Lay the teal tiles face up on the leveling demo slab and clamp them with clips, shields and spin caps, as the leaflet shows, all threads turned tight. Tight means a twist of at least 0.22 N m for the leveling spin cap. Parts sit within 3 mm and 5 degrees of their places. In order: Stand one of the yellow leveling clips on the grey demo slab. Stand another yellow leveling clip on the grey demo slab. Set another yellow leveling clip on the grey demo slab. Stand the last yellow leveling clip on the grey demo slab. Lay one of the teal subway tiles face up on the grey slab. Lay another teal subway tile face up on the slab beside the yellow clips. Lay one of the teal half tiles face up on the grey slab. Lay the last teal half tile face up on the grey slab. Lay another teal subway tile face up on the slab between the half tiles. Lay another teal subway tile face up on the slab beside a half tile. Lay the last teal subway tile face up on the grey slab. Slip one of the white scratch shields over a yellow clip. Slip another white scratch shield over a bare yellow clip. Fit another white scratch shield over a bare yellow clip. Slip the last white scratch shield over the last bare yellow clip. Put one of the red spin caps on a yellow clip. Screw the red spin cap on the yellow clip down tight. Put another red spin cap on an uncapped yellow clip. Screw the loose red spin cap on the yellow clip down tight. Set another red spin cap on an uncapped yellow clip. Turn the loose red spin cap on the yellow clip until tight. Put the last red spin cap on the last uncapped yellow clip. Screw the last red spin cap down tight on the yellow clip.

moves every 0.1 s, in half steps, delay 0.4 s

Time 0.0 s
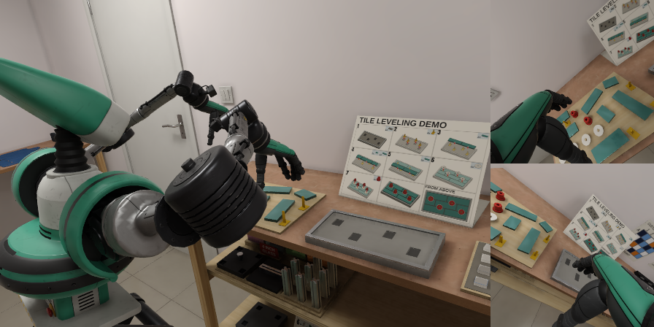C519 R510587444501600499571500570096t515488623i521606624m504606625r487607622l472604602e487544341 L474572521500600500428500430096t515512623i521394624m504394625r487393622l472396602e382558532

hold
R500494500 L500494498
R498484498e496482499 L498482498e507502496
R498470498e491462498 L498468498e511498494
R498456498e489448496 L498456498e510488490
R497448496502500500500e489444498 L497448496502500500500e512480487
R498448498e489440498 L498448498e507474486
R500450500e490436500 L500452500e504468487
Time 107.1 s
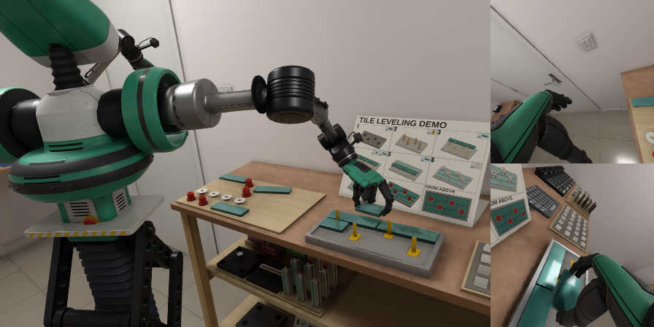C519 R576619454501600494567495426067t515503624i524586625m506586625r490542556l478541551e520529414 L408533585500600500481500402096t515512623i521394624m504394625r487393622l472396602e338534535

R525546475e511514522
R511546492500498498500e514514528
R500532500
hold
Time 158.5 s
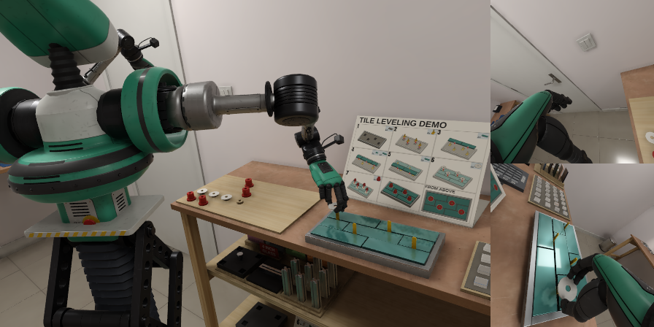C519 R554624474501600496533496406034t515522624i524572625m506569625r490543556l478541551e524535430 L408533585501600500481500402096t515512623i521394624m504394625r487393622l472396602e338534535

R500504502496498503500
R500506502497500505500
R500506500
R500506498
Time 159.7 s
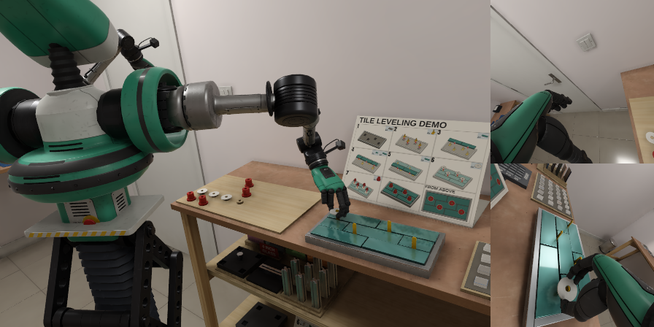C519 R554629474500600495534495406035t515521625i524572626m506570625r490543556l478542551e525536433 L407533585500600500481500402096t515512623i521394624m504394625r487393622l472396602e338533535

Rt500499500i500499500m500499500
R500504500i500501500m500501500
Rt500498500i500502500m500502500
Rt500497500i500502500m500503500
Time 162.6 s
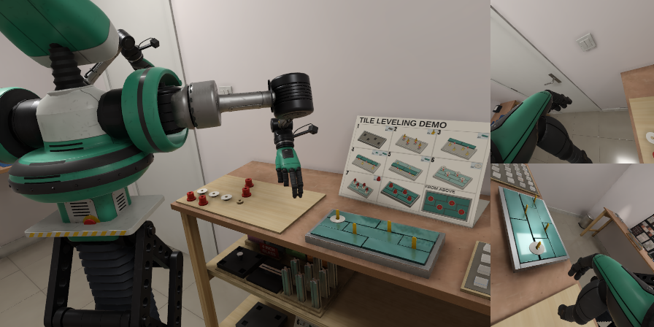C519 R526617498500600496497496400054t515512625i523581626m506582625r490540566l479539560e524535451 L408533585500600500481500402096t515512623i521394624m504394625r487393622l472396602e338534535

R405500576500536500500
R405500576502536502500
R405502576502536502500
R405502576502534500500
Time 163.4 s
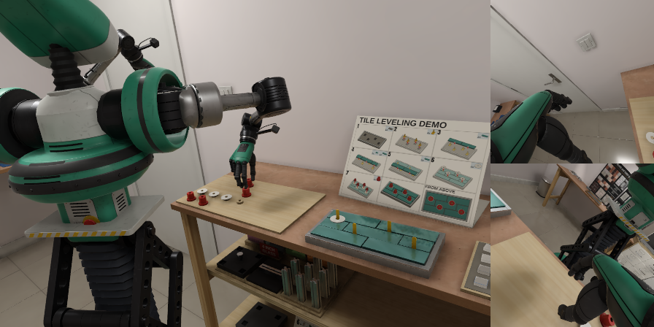C519 R488617529498600497450496413054t515512625i523581626m506582625r490540566l479539560e514539480 L407533585500600500481500402096t515512623i521394624m504394625r487393622l472396602e338534535

R467546527502512500500
R489540508
R498522502
hold
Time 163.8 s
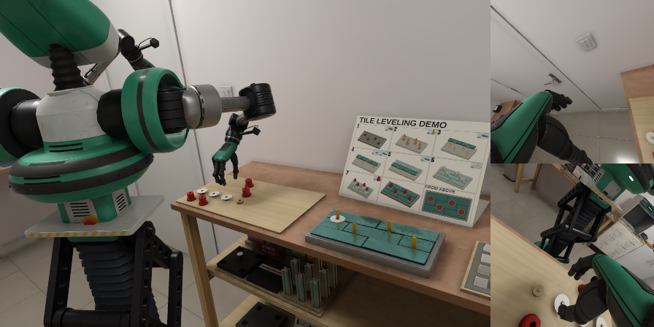C519 R470620544498600497432496427054t515512625i523581626m506582625r490540566l479539560e504543492 L407533585500600500481500402096t515512623i521394624m504394625r487393622l472396602e338534535

hold
hold
R500518500
R500536502
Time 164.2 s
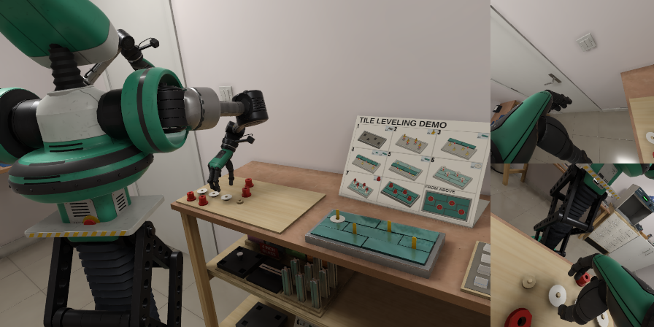C519 R466627548498600497428497430054t515512625i523581626m506582625r490540566l479539560e499548496 L408533585500600500481500402096t515512623i521394624m504394625r487393622l472396602e338534535

R500544502
R500540502
R500534500
R500528498
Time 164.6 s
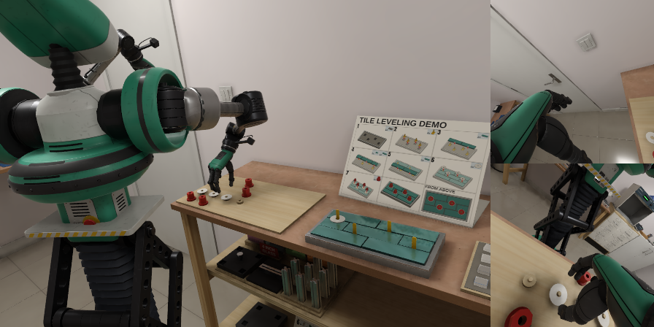C519 R466629548498600498428497430054t515512625i523581626m506582625r490540566l479539560e499548496 L407533585500600500481500402096t515512623i521394624m504394625r487393622l472396602e338534535

R500516498
hold
hold
R500504500t500503500i500497500m500497500
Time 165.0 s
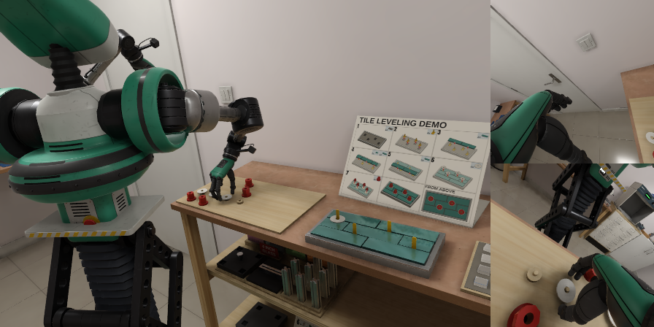C519 R466637548498600498428497430054t515512625i523581626m506582625r490540566l479539560e495553497 L408533585500600500481500402096t515512623i521394624m504394625r487393622l472396602e338534535

Rt500505500i500495500m500495500
Rm500495500
Ri500494500m500495500
Rt500505500i500494500m500495500
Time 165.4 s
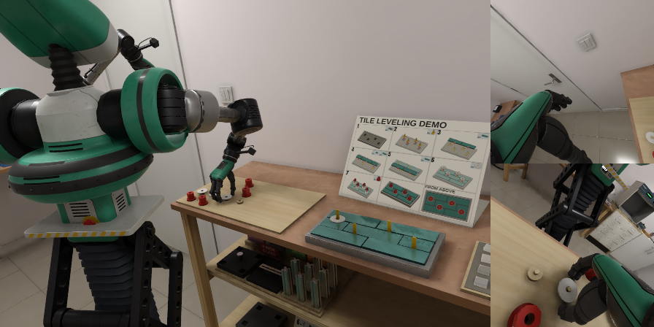C519 R466638548498600498428498430054t515512625i523581626m506582625r490540566l479539560e495553497 L407533585501600500481500402096t515512623i521394624m504394625r487393622l472396602e338534535

Ri500494500m500495500
Rt499500500i500494500m500495500
Ri500499500m500495500
Rm500495500
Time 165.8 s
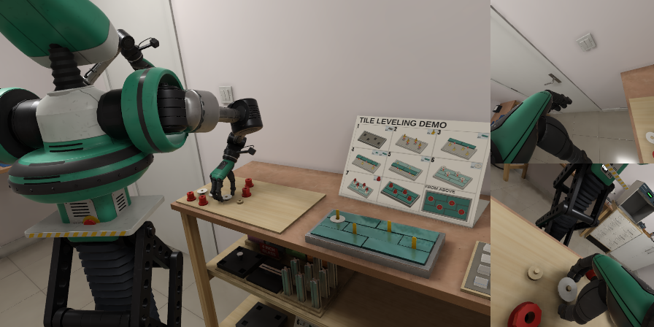C519 R466638548499600498428498430047t515513625i523575626m506575625r490540566l479539560e495553497 L407533585500600500481500402096t515512623i521394624m504394625r487393622l472396602e338534535

Rm500495500
Rt500503500i500497500m500499500
Rt500507499i500495499m500498499r500500499l500500499
Rt500512498i500493498m500496498r500500497l500500497
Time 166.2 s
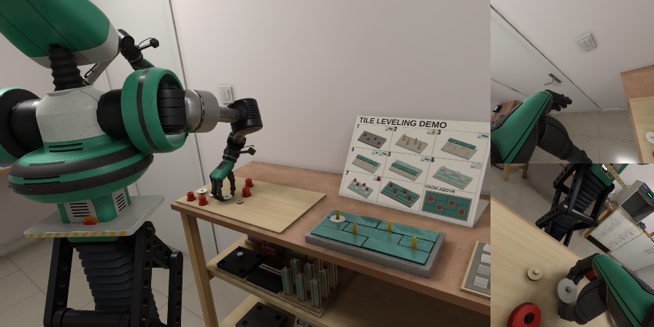C519 R466638548499600498428498430043t515512625i524571626m506569625r490540566l479539560e495553497 L407533585501600500481500402096t515512623i521394624m504394625r487393622l472396602e338534535

Rt500514498i499493498m500495498
Rr500500497l501500497
Rt500511499i499492499m500494499r500500497l501501497
R502502500r500500497
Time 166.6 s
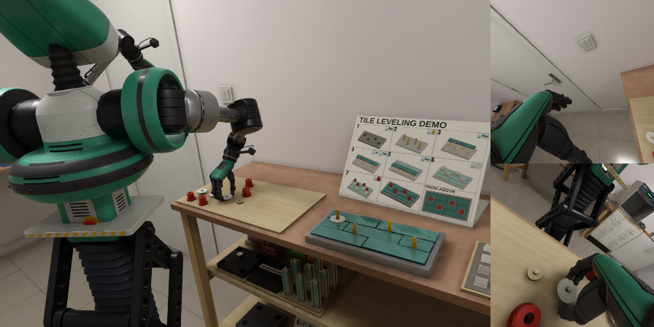C519 R466638548498600498428498430040t516514625i524570626m506568625r490540566l479539559e495553497 L407533585501600500481500402096t515512623i521394624m504394625r487393622l472396602e338534535

R502492500r500500497l500500498
R502480500i499492498r500500497l500500498
R502472500
R502474500
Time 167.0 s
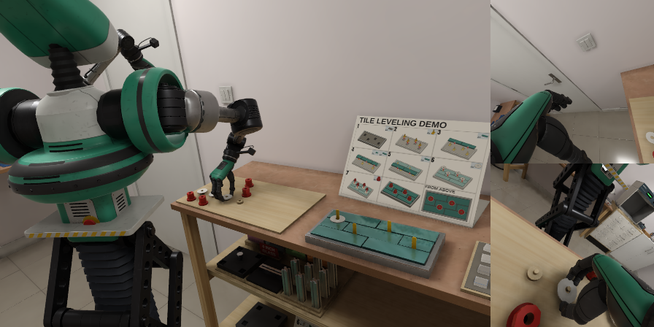C519 R466638548498600498428498430036t515518624i524569626m506567625r490540562l479540555e494553497 L407533585501600500481500402096t515512623i521394624m504394625r487393622l472396602e338534535

R500484498t502507499i499494499m500498499r500501498l500501498
Rl500501499
R500498500
Rm500499499r499501499l500501500
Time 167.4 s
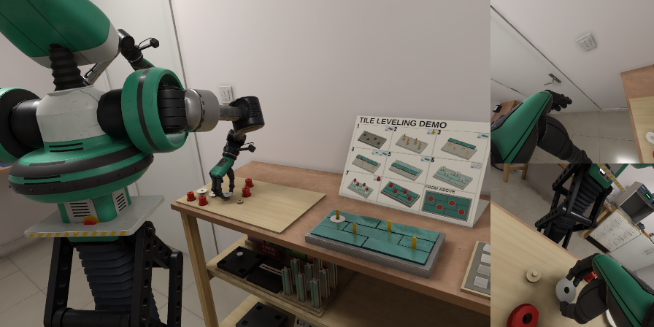C519 R466635548498600498428497430034t515518624i524568625m506565625r491540559l479540553e496552497 L408533585500600500481500402096t515512623i521394624m504394625r487393622l472396602e338534535

R500494500
R500472498e510480498
R505448495500498500500t500508499r500502499e521466492
R522440477500490500500
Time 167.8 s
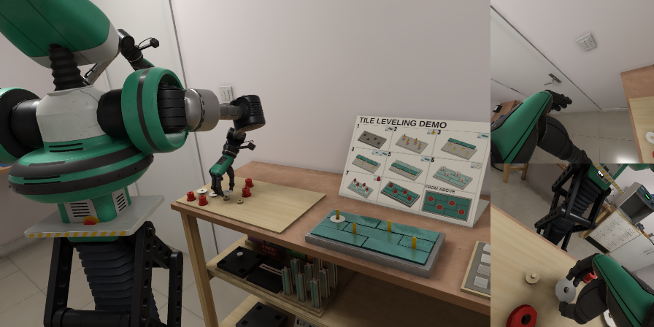C519 R466633548498600498428497430034t516517624i524568626m506565625r491541557l479541552e497551497 L407533585500600500481500402096t515512623i521394624m504394625r487393622l472396602e338534535

R542448455500480500500
R563468436500468500500t501509499m500498500
R575486426500462500500i499493498m500497499l500500499
R580496419500460500500t501511498
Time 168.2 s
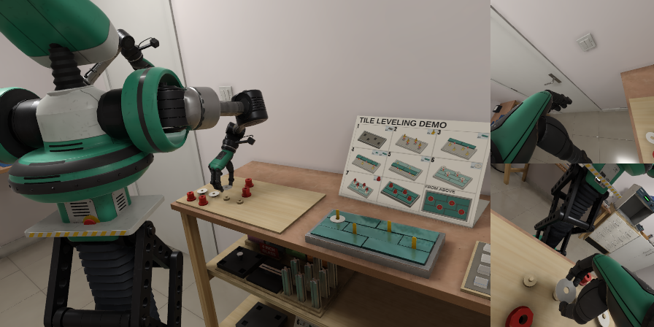C519 R467626547498600498429497430035t515517624i524569626m506565625r490542556l478542552e499547496 L408533585501600500481500402096t515512623i521394624m504394625r487393622l472396602e338533535

R579498417498460498500
R580498419498460498500
R580498419500460498500
R580498419500462500500
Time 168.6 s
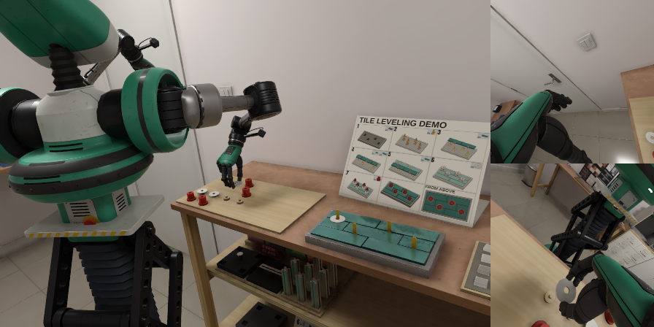C519 R479621534498600498446498416034t515517624i524568626m506565625r490543556l478542551e509542487 L408533585501600500481500402096t515512623i521394624m504394625r487393622l472396602e338534535

R582500418498462498500
R582500418498462498500
R582500418500460498500
R580500419500462498500
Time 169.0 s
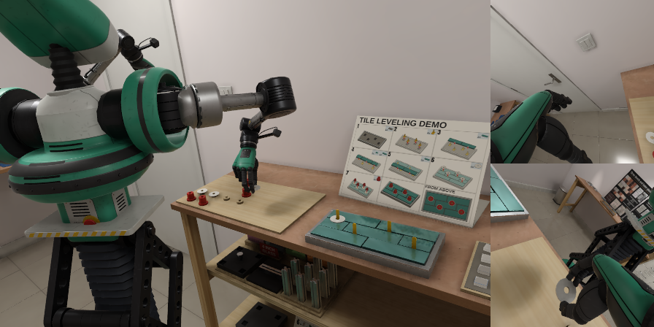C519 R495620517499600499472498404034t515518624i524569625m506565625r490543556l478542551e517539474 L407533585501600500481500402096t515512623i521394624m504394625r487393622l472396602e338534535

R580500419498462498500
R582500418498462498500
R582502418500462498500
R582502418500460498500
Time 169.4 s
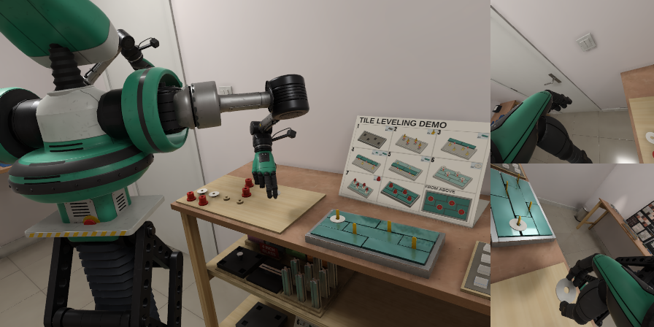C519 R511620501500600498498498400034t515518624i524569625m506565625r490543556l478542551e523537458 L408533585501600500481500402096t515512623i521394624m504394625r487393622l472396602e338534535

R580502419500460498500
R579502417500460498500e480494402
R582502418500458498500e472494402
R582502418500458498500e471496404
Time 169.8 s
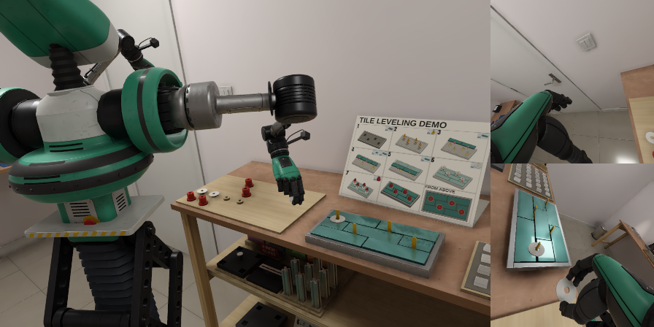C519 R527620484500600498524498403034t515518624i524569625m506565625r490543556l478542551e525536439 L408533585501600500481500402096t515512623i521394624m504394625r487393622l472396602e338534535

R582502420500458498500
R580502421500458498500
R575506426500460498500
R553514447500472498500
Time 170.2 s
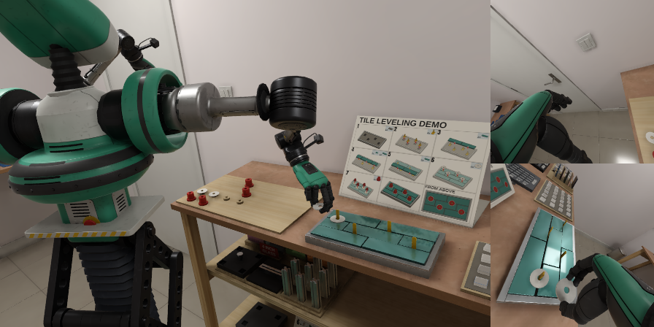C519 R543621468501600498551498414034t515518624i524569625m506565625r490543556l478542551e521534419 L407533585500600500481500402096t515512623i521394624m504394625r487393622l472396602e338534535

R529524472500486498500e491502485
R512520489e500506500
Rt502509499m500499500
Rt502507499i499494498
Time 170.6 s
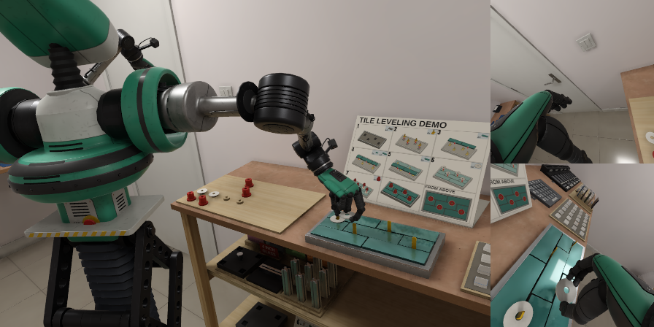C519 R558622452501600499573498431034t515518624i524569625m506565625r490543556l478542551e514531403 L408533585500600500481500402096t515512623i521394624m504394625r487393622l472396602e338534535

hold
Ri499494499
R500502500501502496500t500507499
R500504502503504493500
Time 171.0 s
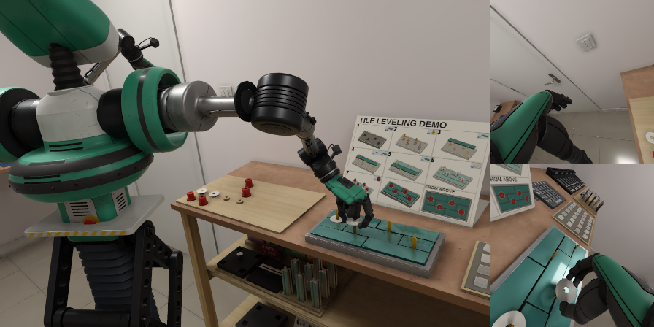C519 R560625450501600498575498434034t516518624i524569625m506565625r490543556l478542551e513531402 L408533585500600500481500402096t515512623i521394624m504394625r487393622l472396602e338533535

R498504502
R498504500
R500506500
R500510500
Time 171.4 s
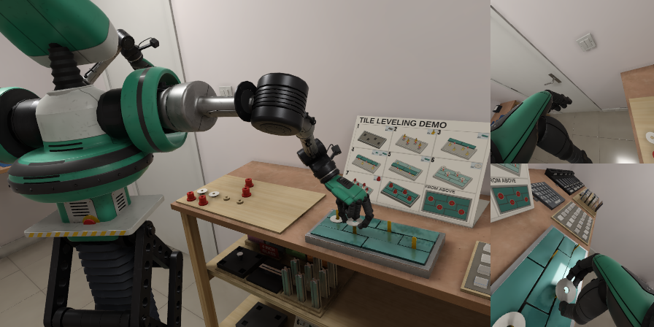C519 R561625450503600499574497433035t516518624i524569626m506565625r490543556l478542551e513531402 L407533585500600500481500402096t515512623i521394624m504394625r487393622l472396602e338533535

R500516500
R500520500
R500522498
R500522500
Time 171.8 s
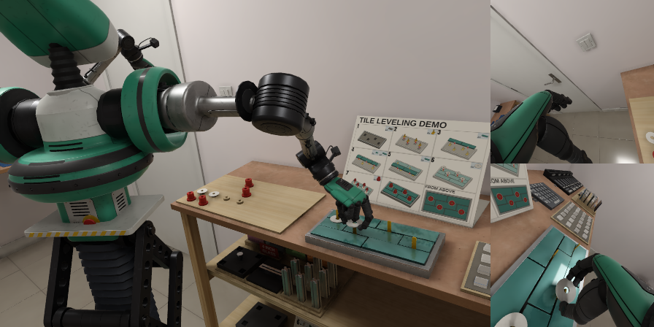C519 R561627450505600500574496432035t516518624i524569626m506565625r490543556l478542551e514531402 L407533585500600500481500402096t515512623i521394624m504394625r487393622l472396602e338533535

R500516500
R500510500t500505500i500495499m500499500
Rt500502500i500498500
Rt500499500i500501500m500501500
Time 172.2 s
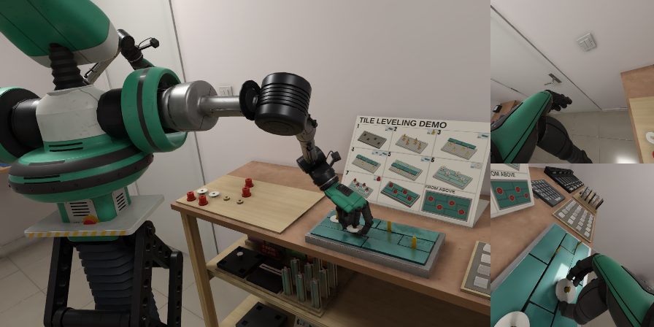C519 R560631450505600499574496432035t516518624i524569626m506565625r490543556l478542551e515531405 L408533585500600500481500402096t515512623i521394624m504394625r487393622l472396602e338533535

Rt500498500i499501500m500501500
Rt500497500i500502500m500502500
Rt500497500i500502500m500503500
Rt500493500i500507500m500507500r500499501l500499501
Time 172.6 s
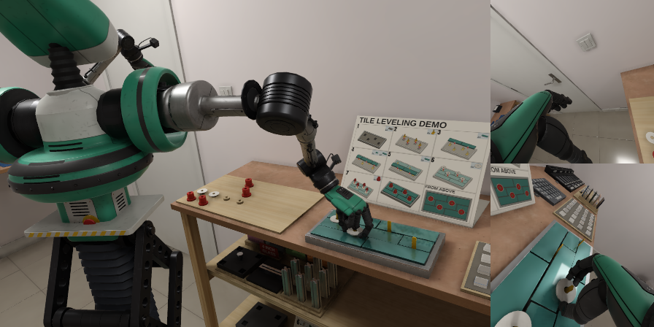C519 R561632450505600500574496432035t515517624i524569626m506566625r490543556l478542551e516532406 L407533585501600500481500402096t515512623i521394624m504394625r487393622l472396602e338533535

Rt500491500i500509499m500512500r500500503
Rt500491500r500498506l500499504
Rt500493501i500503500r500499504
Rt500495500r500498506l501499506
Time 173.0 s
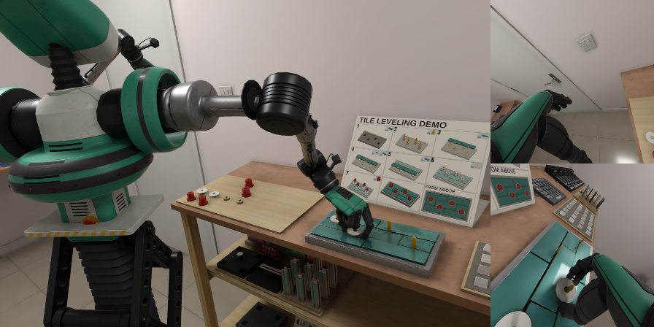C519 R561632450505600500574496432039t515516624i524572626m506568625r490543556l478542551e516532406 L407533585500600500481500402096t515512623i521394624m504394625r487393622l472396602e338533535

Rr500499505
Rt499497500r500498503l501499504
Rr500500502
Rt499499501
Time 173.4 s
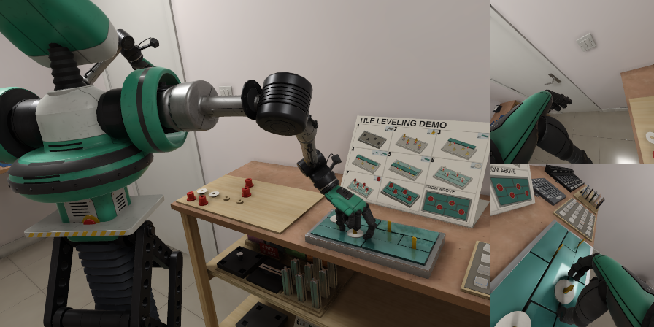C519 R561632450505600500574496432056t515509624i524580625m506579625r490541561l478540554e516532406 L407533585501600500481500402096t515512623i521394624m504394625r487393622l472396602e338533535

R498496500l500500501
R498472500t499499500e487502478
R496442503500502500500t500501500i500502500m500502500
R481430518500512500500t500503500
R458436537500522500500t501504500
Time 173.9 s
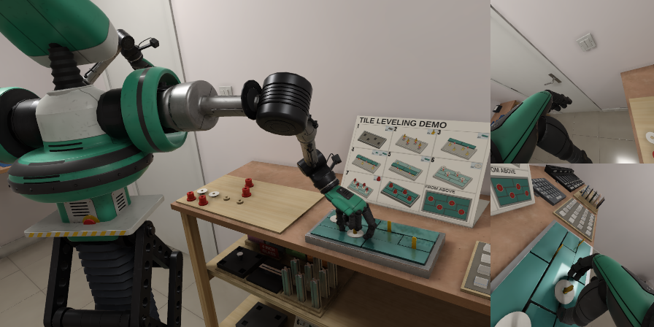C519 R561632450504600500574497432057t515508625i524580626m506580625r490540566l479539559e516532406 L407533585501600500481500402096t515512623i521394624m504394625r487393622l472396602e338533535

R437460562498536500500t500504500
R422482579498544502500t500500499i500499500m500499500
R416496588498548502500t500504500i500497500m500497500r500500499l500500499
R414498589498550502500t500501500i500500499m501500500r499500500l501500500
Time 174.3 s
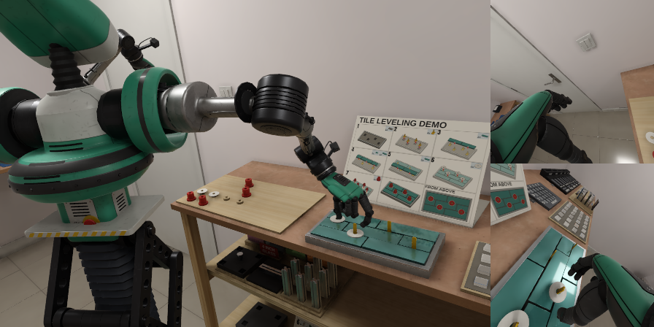C519 R558622452505600500570497429058t515508625i524581626m506581625r490540566l478539560e513531402 L407533585500600500481500402096t515512623i521394624m504394625r487393622l472396602e338534535

R411496587498550502500i500501500m500501500r500500501
R411496585500550502500r500500501
R411498585500550502500
R411498587500550502500
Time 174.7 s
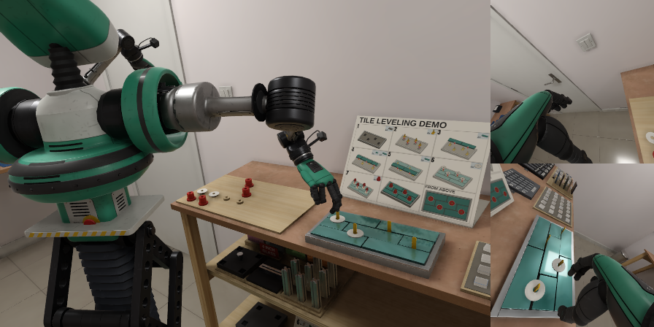C519 R543618468504600498546497411053t515512624i524580626m506580625r490540566l478539559e520534414 L408533585500600500481500402096t515512623i521394624m504394625r487393622l472396602e338534535

R411498587499550504500e500496604
R411498587501550504500
R413498587500550502500
R411500585500550502500
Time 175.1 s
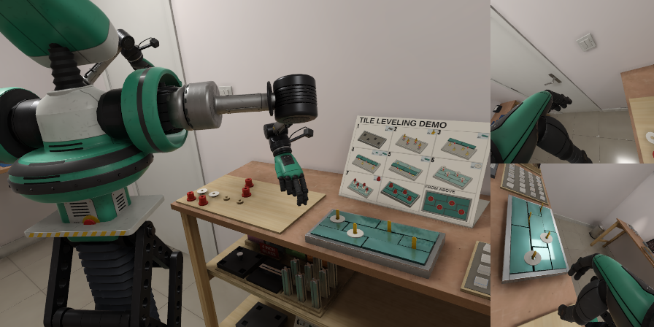C519 R525618485503600497512497401054t515512625i524582626m506581625r490540566l479539560e525535436 L407533585500600500481500402096t515512623i521394624m504394625r487393622l472396602e338534535

R411500585500550502500
R411500587500550502500
R411500587503550504500
R411500585503550504500
